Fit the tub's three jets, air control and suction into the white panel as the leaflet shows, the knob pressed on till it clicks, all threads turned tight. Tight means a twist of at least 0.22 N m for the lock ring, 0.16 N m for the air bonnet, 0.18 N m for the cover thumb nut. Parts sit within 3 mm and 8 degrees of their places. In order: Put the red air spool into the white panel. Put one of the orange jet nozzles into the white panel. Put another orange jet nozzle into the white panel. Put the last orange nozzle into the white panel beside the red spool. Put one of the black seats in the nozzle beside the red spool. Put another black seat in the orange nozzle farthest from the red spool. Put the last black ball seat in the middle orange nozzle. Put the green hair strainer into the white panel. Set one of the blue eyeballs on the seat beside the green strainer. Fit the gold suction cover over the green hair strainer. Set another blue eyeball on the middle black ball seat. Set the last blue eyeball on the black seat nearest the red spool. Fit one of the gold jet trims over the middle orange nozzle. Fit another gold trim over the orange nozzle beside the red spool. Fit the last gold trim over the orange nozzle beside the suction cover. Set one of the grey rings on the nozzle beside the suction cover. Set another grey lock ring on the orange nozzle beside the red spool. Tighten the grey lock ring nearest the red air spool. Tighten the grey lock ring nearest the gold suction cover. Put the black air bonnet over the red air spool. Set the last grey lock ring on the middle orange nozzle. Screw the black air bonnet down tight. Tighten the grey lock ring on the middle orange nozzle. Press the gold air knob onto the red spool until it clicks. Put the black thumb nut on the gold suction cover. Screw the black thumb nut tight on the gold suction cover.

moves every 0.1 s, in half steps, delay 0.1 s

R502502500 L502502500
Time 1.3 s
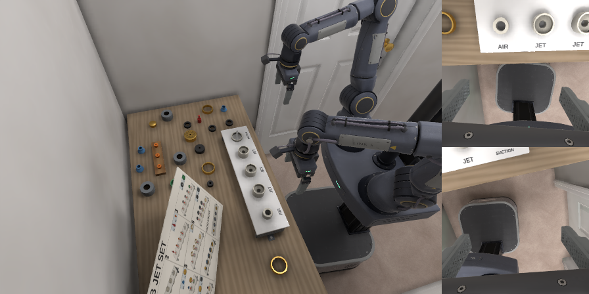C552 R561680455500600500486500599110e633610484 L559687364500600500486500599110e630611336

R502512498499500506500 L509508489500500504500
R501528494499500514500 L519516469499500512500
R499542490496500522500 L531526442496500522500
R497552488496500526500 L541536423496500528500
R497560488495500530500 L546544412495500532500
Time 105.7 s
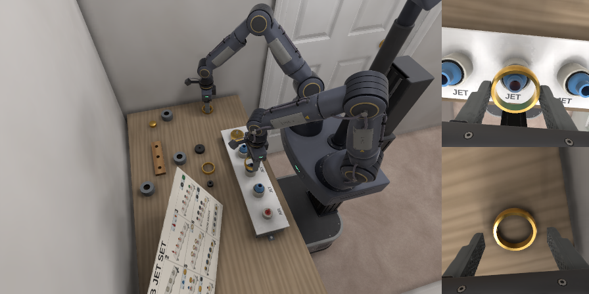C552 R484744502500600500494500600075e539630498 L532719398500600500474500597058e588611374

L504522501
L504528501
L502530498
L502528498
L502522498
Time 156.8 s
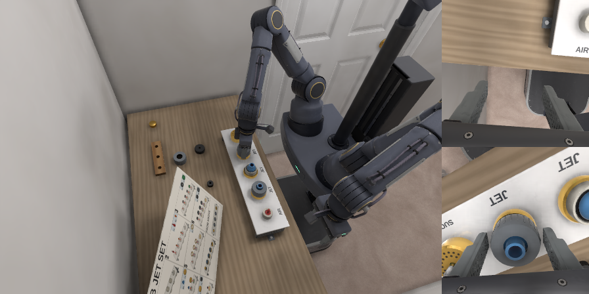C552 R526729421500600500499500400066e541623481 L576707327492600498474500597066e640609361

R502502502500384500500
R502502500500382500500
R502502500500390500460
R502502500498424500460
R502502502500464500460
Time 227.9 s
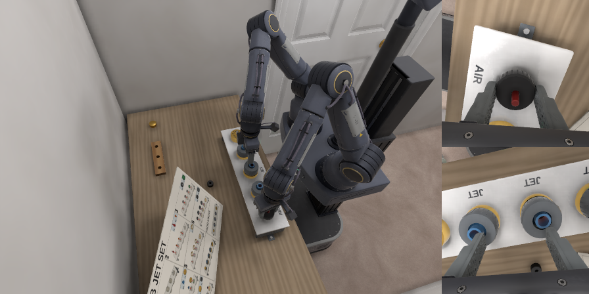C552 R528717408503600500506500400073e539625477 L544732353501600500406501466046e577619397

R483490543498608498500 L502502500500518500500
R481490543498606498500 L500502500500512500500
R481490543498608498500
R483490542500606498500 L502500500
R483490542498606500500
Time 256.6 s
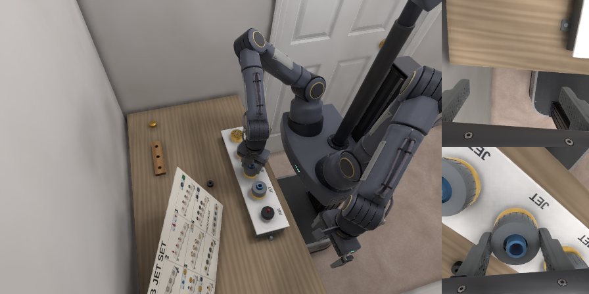C552 R532729398500600500580500440055e528637469 L579707316492600498475500597110e620605371

R504498503500618500500
R504498503500620500500
R504498503500616500500
R504498503500618500500e525476489
R504498503500618500500
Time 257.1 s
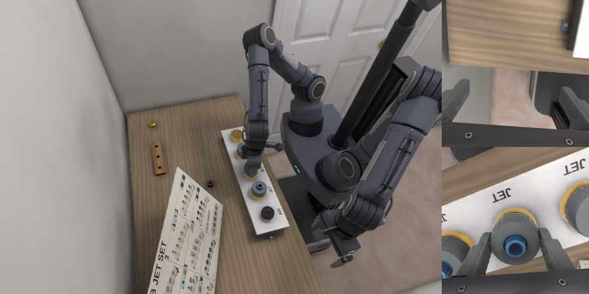C552 R532729398500600500488500401055e535630464 L579707316492600498475500597110e620605371

R504498503500620500500
R504498503500616500500
R504498503500620500500
R504498503500618500500
R504498503500618500500
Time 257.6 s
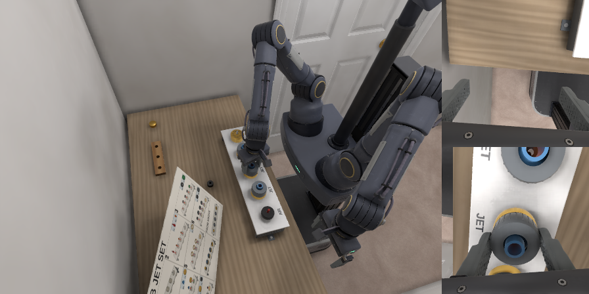C552 R532729398500600500408500460055e542624460 L579707316492600498475500597110e620605371

R504498503500618500500
R504498503500618500500
R504498503500620500500
R504498503500618500500
R504498503500618500500
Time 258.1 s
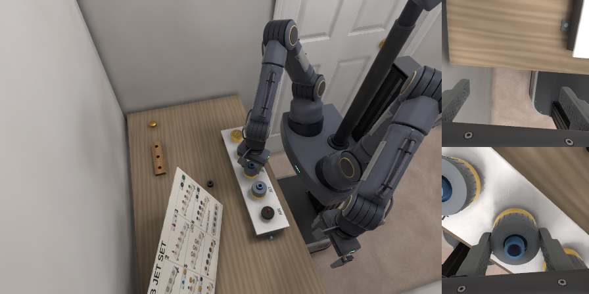C552 R532729398500600500419500559055e551620455 L579707316492600498475500597110e620605371

R504498503500618500500
R504498503500618500500
R504498503500618500500
R504498503500616500500
R504498503500618500500
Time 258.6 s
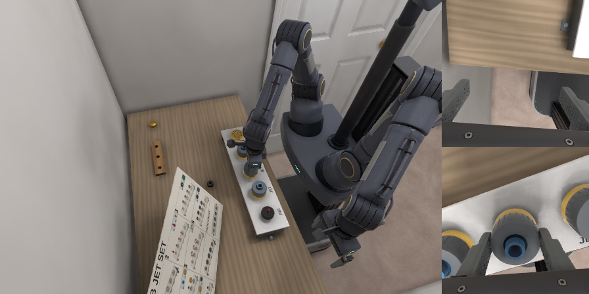C552 R532729398500600500509500600055e559617448 L579707316492600498475500597110e620605371

R504498503500618500500
R504498503500622500500
R504498503500618500500
R504498503500620500500
R504498503500620500500
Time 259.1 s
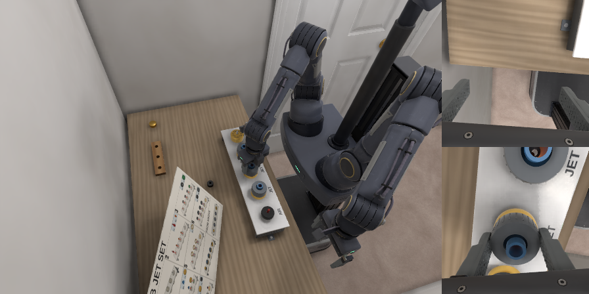C552 R532729398500600500590500543055e569617441 L579707316492600498475500597110e620605371

R504498503500624500500
R503500505500620500500
R504500503500584500500
R504500503500542500510
R504500503500520502500
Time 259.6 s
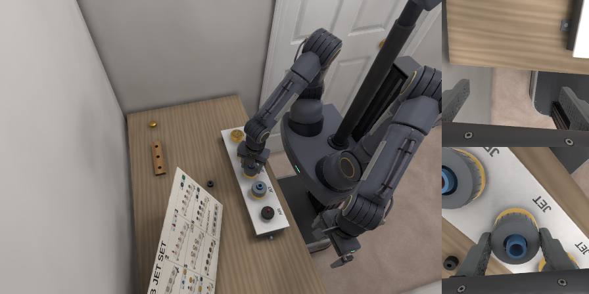C552 R532729398501600500589499455057e578618433 L579707316492600498475500597110e620605371

R504500503500514500500
hold
hold
R500502502
hold
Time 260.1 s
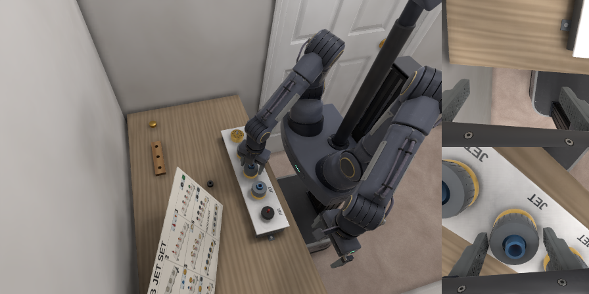C552 R532729398500600500585500447067e579618433 L579707316491600498475500597110e620605371

hold
hold
R501478504502490500485e502488519
R499454506504480499500
R482442517505470497500
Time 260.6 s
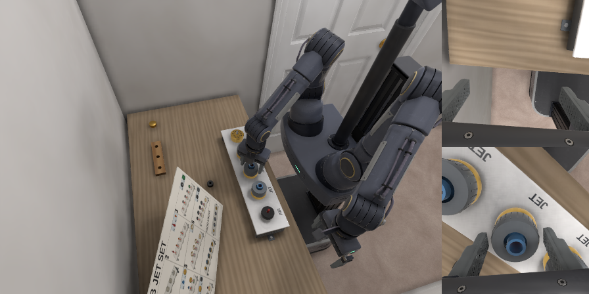C552 R532726398500600501587500451067e579618433 L579707316491600498475500597110e620605371

R461450533507464497500
R435470550507460497500
R418492563509456498500
R413512568511454498500
R410518569511452498500
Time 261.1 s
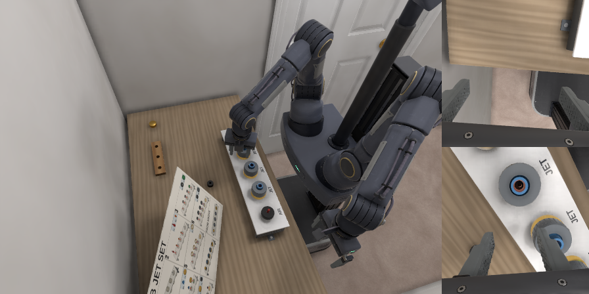C552 R518718409501600508599500483052e572615441 L579707316491600498475500597110e620605371

R408522569510452500500
R409522567510452502500
R411522567510452502500
R409520567509452504500
R407522567507454504500
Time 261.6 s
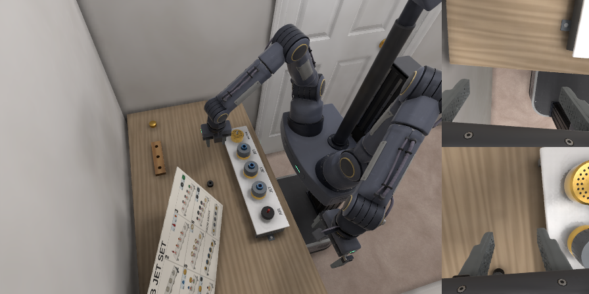C552 R494723426496599516597499526052e556621444 L579707316491600498475500597110e620605371

R409520565507454504500
R409520567509454506500
R410520563509452508500
R410522563507452507500
R407522565507452507500
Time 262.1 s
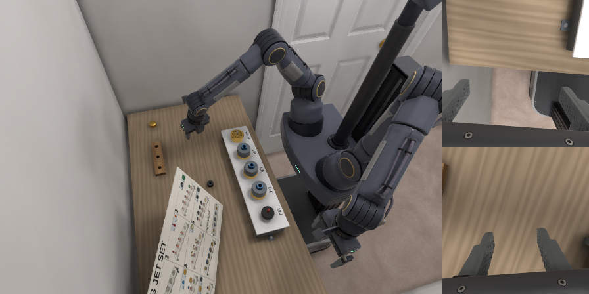C552 R470728442485597520578500563052e542628450 L579707316491600498475500597110e620605371

R407522565507454507500
R406520562506452509500
R406520562504452509500
R408520561504452509500
R408520561502454511500
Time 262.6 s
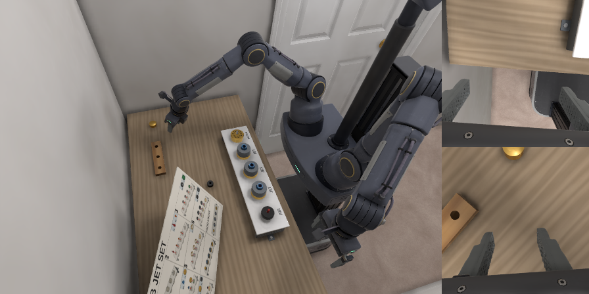C552 R445733458471595515545499589052e529637462 L579707316491600498475500597110e620605371

R408520561502452511500
R411522557502454511500
R413522556502456511500
R432524543500466508500
R457524530499480506500
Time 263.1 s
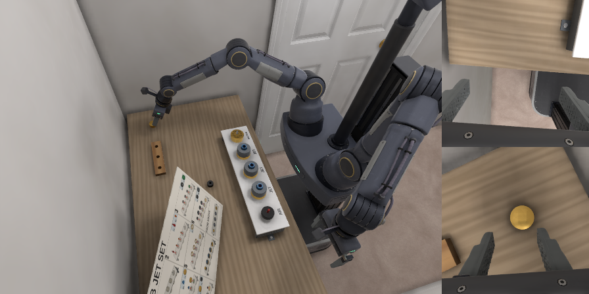C552 R422739473460591503507499600052e518652478 L579707316491600498475500597110e620605371

R482516511499490504500
R495508503
L502502500
hold
hold
R502500500
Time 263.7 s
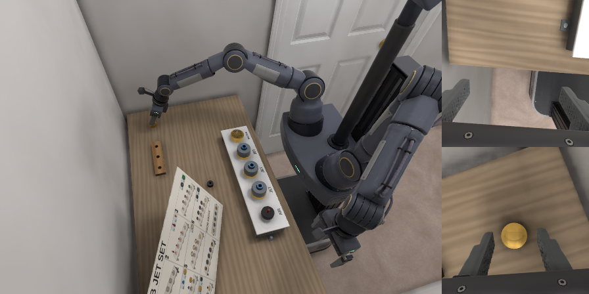C552 R418741476458591500500500600052e515659482 L579707316492600498475500597110e620605371

R500500498
R501500496
hold
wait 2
R502508500
R502516500
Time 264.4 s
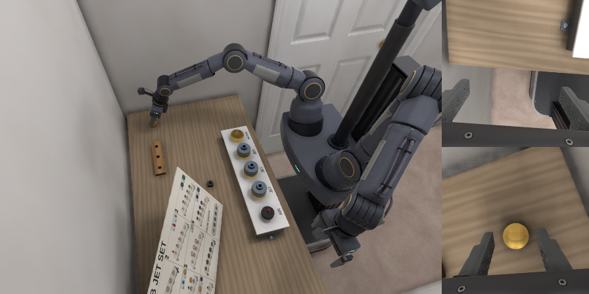C552 R418741475458591500500500600052e515660482 L579707316492600498475500597110e620605371

R502522500
R502522500
R502522500
R502522500500500500460
R502514500500500500460
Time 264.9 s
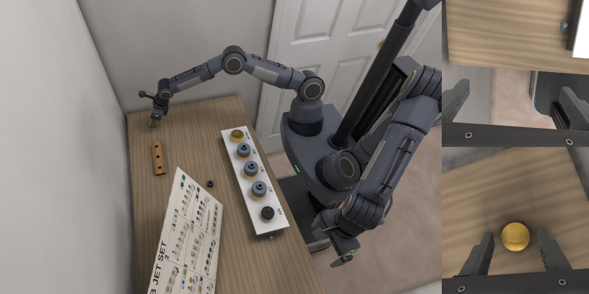C552 R418746475458591500500500600052e514662482 L579707316492600498475500597110e620605371

R502506500500500500460
R502502500
R502502500500500500460
R502502500500500500490
R502502500500500500490
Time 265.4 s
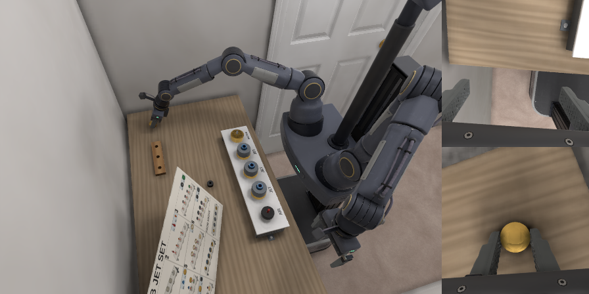C552 R418748475458591500500500600035e514663482 L579707316492600498475500597110e620605371

R502502500500500500490
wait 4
R507478497
R514454491
R533440468
R558446445
R574458427
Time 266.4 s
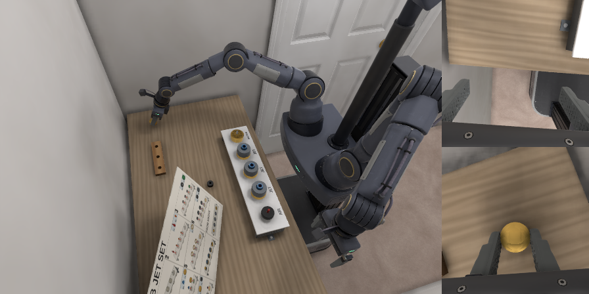C552 R421741473458591500500500600035e517656481 L579707316492600498475500597110e620605371

R581472425
R583484423
R583486423
R583488421
R581488423
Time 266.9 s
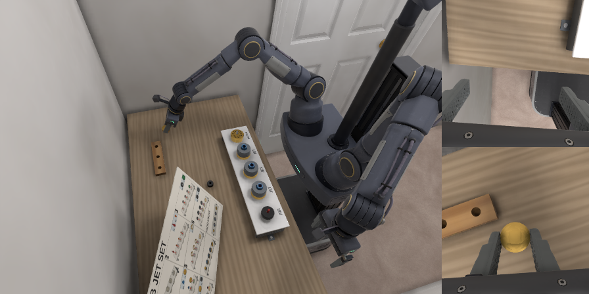C552 R441733453458591500500500600035e528637470 L579707316492600498475500597110e620605371

R581486423
R581488423
R583488423
R583488421
R583488423
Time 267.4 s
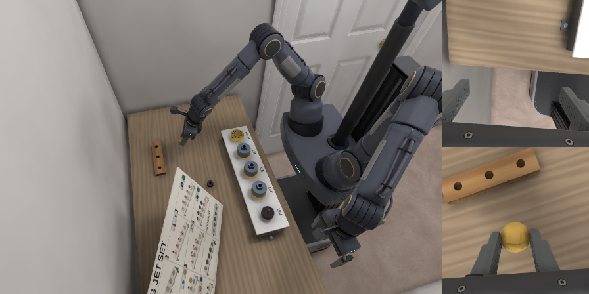C552 R459730435458591500500500600035e541626457 L579707316492600498475500597110e620605371

R583488421
R581488425
R581488425
R581488425498496500500e553486470
R581488425498492500500e547486479
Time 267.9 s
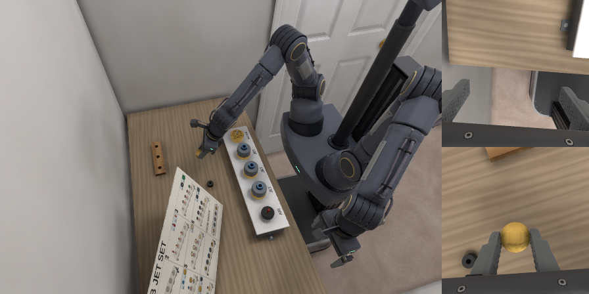C552 R482726413458591500500500600035e556621444 L579707316492600498475500597110e620605371

R573490431500480500500
R569490432500468500500
R566490436500462500500
R566490436500462500500
R569490434500460500500
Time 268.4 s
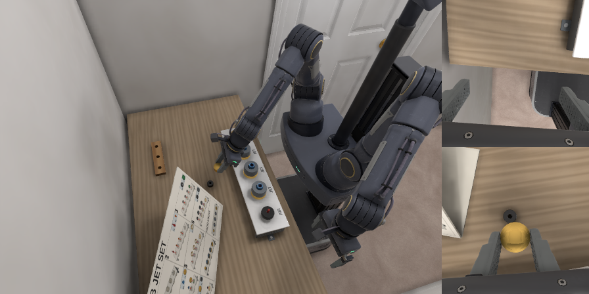C552 R501723395459591492480500598035e566618441 L579707316492600498475500597110e620605371

R566490436500462500500
R566490436498462500500
R569490434498462500500
R570490435500460500500
R568492436500462500500
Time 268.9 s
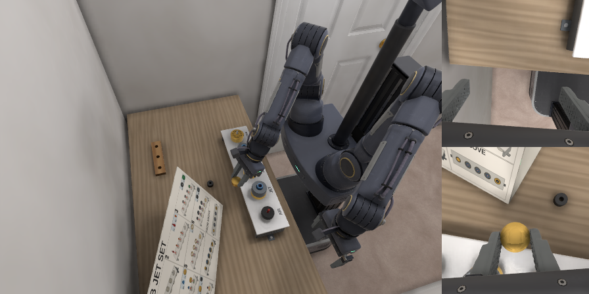C552 R518720377464591478448500586035e569616441 L579707316492600498475500597110e620605371

R568492436500462500500
R570490437500462500500
R570490437500460500500
R565494440500462498500
R553504452500472498500
